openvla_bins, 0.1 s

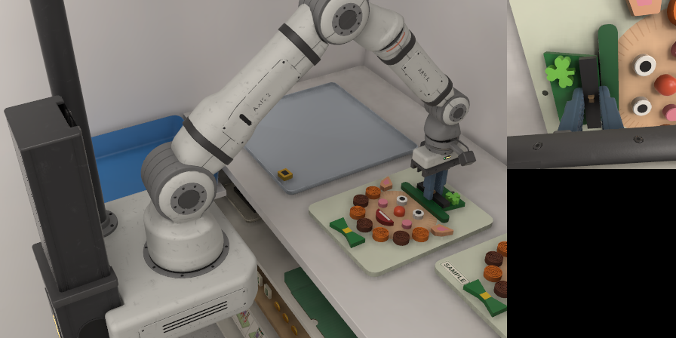R 400 50 1505, 3 81 58, -88 30 -36, 17. Base. Camera 1808, -3 -81 -58

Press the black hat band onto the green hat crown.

128 128 128 128 128 128 75 128 128 128
